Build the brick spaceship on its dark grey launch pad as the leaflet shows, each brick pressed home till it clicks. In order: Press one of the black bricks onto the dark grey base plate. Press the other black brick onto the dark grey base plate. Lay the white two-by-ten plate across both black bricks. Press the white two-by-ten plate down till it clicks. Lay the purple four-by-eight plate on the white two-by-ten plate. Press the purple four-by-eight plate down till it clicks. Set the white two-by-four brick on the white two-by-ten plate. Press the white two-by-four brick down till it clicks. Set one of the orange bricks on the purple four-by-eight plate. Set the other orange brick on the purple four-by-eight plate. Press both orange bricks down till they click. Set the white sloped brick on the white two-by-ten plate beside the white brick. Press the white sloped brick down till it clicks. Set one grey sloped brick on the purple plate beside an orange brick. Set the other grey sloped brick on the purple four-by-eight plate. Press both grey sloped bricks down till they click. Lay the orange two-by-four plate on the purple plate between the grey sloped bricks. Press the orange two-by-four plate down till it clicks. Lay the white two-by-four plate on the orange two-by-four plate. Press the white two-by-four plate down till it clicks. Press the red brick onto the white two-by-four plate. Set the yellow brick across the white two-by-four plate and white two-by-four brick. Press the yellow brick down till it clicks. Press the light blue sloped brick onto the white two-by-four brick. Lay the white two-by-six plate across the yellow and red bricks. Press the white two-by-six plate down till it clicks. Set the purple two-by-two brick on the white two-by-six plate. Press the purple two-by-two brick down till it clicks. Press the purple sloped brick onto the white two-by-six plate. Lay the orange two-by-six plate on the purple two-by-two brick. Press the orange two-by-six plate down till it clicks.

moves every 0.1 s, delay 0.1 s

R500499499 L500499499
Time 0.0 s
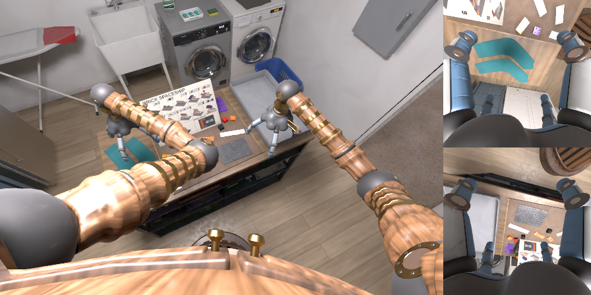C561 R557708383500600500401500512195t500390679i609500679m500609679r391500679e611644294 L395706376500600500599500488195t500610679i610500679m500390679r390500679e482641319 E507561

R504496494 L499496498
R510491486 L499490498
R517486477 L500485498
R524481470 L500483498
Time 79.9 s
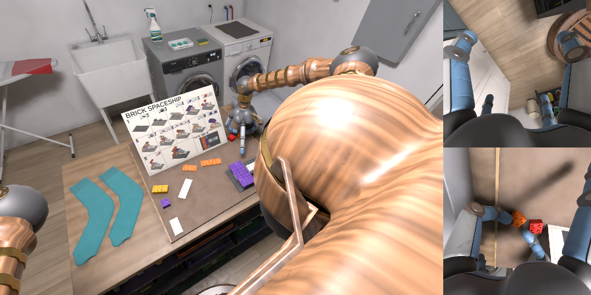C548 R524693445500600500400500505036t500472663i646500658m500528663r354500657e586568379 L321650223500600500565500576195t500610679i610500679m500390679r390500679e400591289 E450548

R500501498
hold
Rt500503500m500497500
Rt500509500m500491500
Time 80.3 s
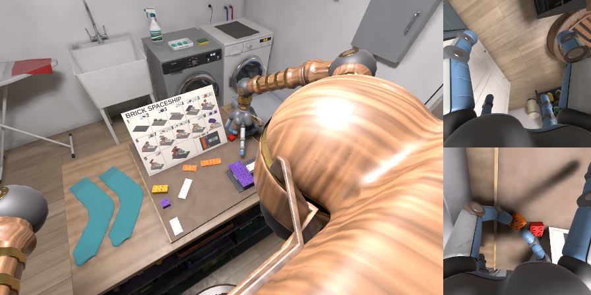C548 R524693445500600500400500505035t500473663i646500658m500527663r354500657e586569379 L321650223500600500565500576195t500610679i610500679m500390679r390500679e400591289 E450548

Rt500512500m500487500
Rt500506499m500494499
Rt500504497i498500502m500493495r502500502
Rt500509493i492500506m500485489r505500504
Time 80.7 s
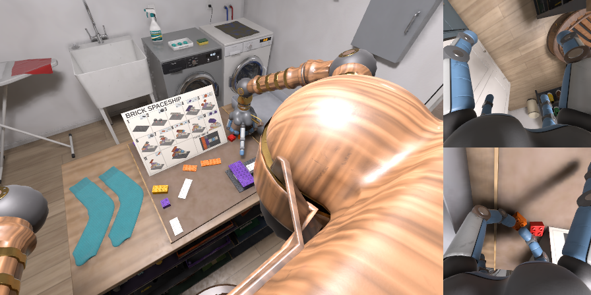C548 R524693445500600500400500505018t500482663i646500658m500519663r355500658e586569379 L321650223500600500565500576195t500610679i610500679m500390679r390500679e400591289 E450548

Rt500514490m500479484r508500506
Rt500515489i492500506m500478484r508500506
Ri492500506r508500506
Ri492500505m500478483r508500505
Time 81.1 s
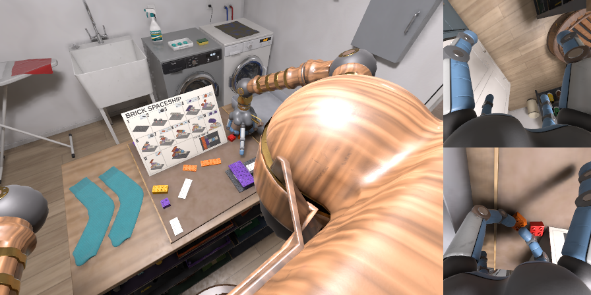C548 R524693445500600500400500505017t500482663i636500666m500519664r364500665e586569379 L321650223500600500565500576195t500610679i610500679m500390679r390500679e400591289 E450548

Ri492500505r508500505
Ri492500505r508500505
Ri492500505r506500504
Ri492500504r506500504
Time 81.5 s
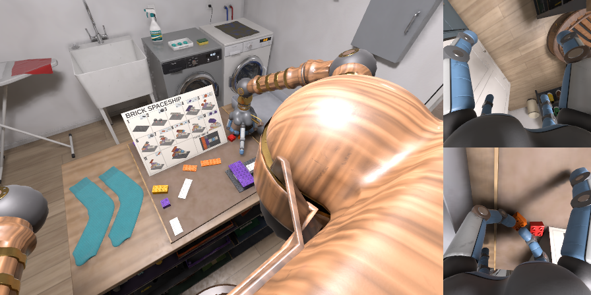C548 R524693445500600500400500505017t500482663i625500672m500519664r373500671e586569379 L321650223500600500565500576195t500610679i610500679m500390679r390500679e400591289 E450548

Ri492500504r507500504
R501498498500499500500i493500504r507500504
R501491495r507500504e500493500
R502482490500498500500e505487498
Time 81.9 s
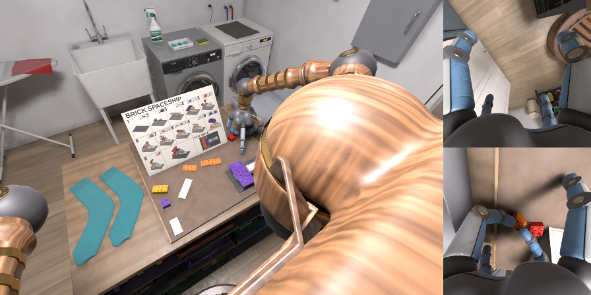C548 R524692444500600500400500504017t500482663i617500677m500519664r381500675e586567379 L321649223500600500565500576195t500610679i610500679m500390679r390500679e400591289 E450548

R503476477500494500500e512480492
R503474464500490500500e517477488
R498476456500488500500e515476488
R492478454500487500500e511478490
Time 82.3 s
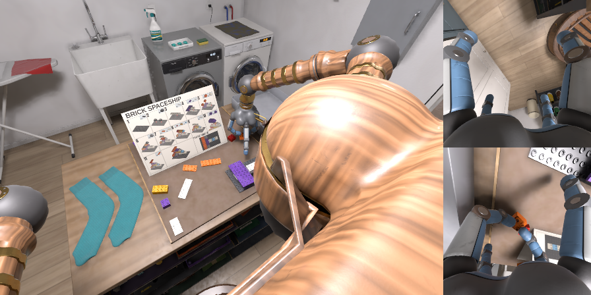C548 R525682431500600501400500491017t500482663i616500677m500519664r383500677e593556374 L321650223500600500565500576195t500610679i610500679m500390679r390500679e400591289 E450548

R487483452499487500500e506482493
R484488451499487500500e502486496
R483495450499486500500e501492498
R483499449499486500500e499497500
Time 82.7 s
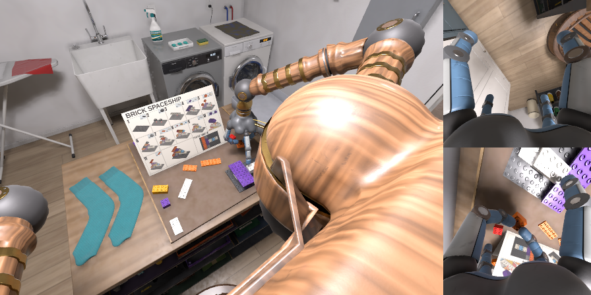C548 R518677410500600501405501470017t500482663i616500677m500519664r383500677e596549370 L321650224500600500565500576195t500610679i610500679m500390679r390500679e401591289 E450548

R484503451499487500500e496501503
R485506455499488500500e495504505
R488509466499491500500e493508507
R492510478499494500500e495511506
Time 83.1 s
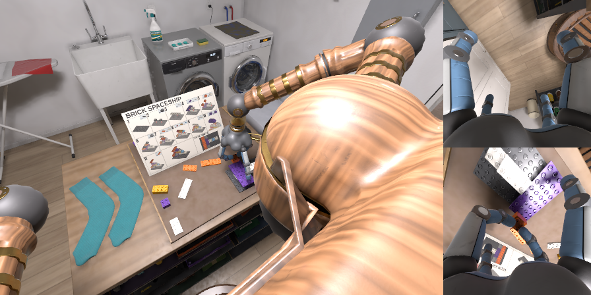C548 R512680392500600501411501454017t500482663i616500677m500519664r383500677e595549372 L321650224500600500565500576195t500610679i610500679m500390679r390500679e401591289 E450548

R497506490e496508504
Re498502502
hold
R500499498
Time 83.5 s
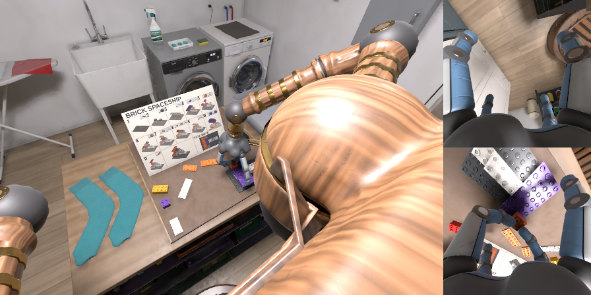C548 R511681389500600500412500452017t500482663i616500677m500519664r383500677e595550372 L321650224500600500565500576195t500610679i610500679m500390679r390500679e401591289 E450548

hold
R500500498500500501500
R501502499501499502500
R502503499
R501502498500500500500
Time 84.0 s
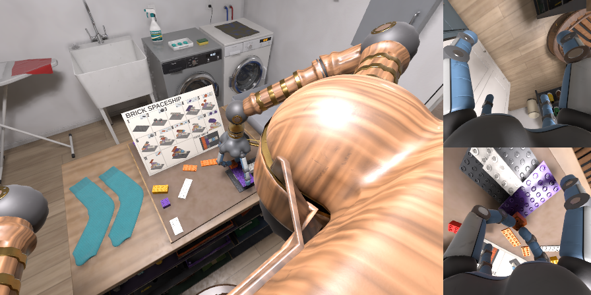C548 R511682389499600501413499451017t500482663i616500677m500519664r383500677e596552371 L321650224500600500565500576195t500610679i610500679m500390679r390500679e401591289 E450548

R500501499
R500501499
hold
hold
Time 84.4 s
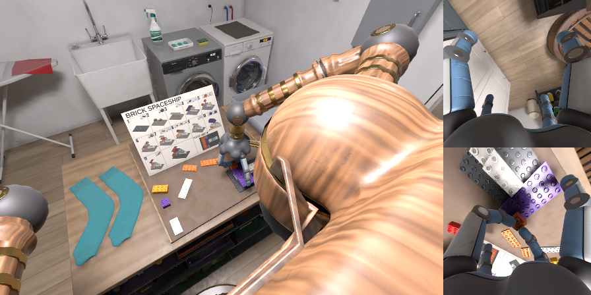C548 R511683389499600500413499451017t500482663i616500677m500519664r384500677e596552372 L321650224500600500565500576195t500610679i610500679m500390679r390500679e400591289 E450548

R500499498t500513490m500479484r501500500
R500498498t500509493m500485489
Rt500503498m500495497
Rt500499500m500501500r499500500
hold
Rt500498500m500503500
Rt500496500i507500497m500505500r493500497
Rt500494500i517500491m500506500r483500490
Ri521500487m500504499r480500487
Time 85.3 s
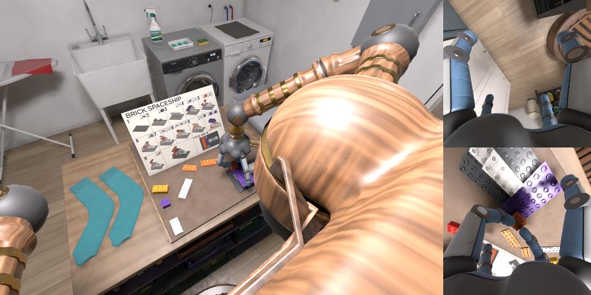C548 R511683389499600500413499451024t500479663i620500676m500522664r380500675e596552372 L321650224500600500565500576195t500610679i610500679m500390679r390500679e400591289 E450548

Ri518500487r481500487
Ri512500491r487500491
R500497499i509500493r492500494
R498488500500501500500i506500495r496500497
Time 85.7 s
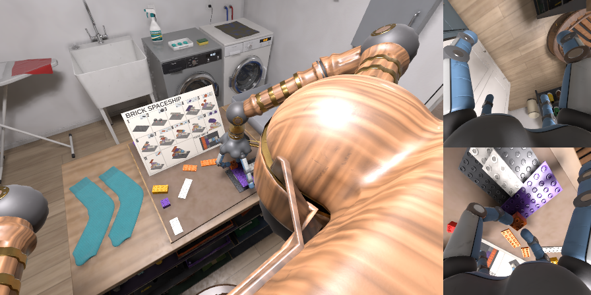C548 R511683389499600500413499451030t500475663i642500661m500525663r357500660e596552372 L321650224500600500565500576195t500610679i610500679m500390679r390500679e401591289 E450548

R494477502500502501500t500497500m500503500r498500498
R487467506499504501500t500492500m500508500
R481459510498506501500t500489504i502500498m500513507r498500498e488477504
R477456512497507502500t500486513i503500497m500513512e487476504
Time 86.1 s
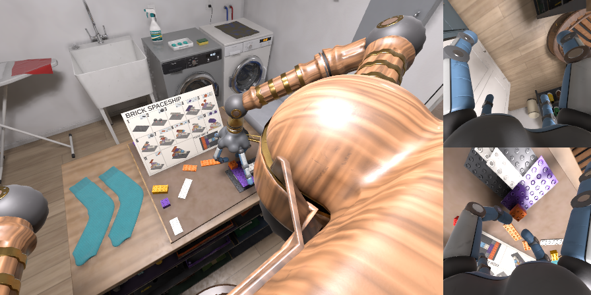C548 R507672391498600499411498455041t500470663i644500660m500530663r357500660e593543371 L321650224500600500565500576195t500610679i610500679m500390679r390500679e400591289 E450548

R477455513497507502500t500487514m500515514e488480503
R476456514497506502500t500491509e487484504
R475457516497506502500e485486506
R474459518497507502500t500497502e483489508
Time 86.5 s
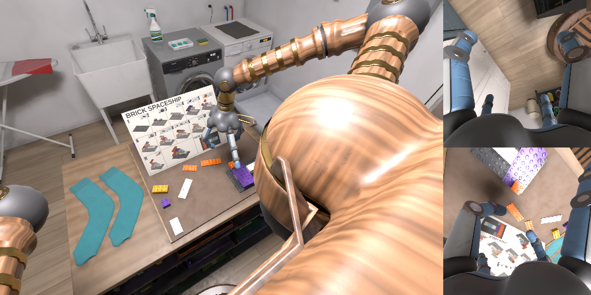C548 R496652398495600496407494465072t500455678i644500660m500546678r356500659e589534372 L322650224500600500565500576195t500610679i610500679m500390679r390500679e401591289 E450548

R473460519497507502500t500499500e481491509
R473461519497506502500t500499500m500500501e480492509
R472461520497506502500e478496511
R471463521497506502500e480511515
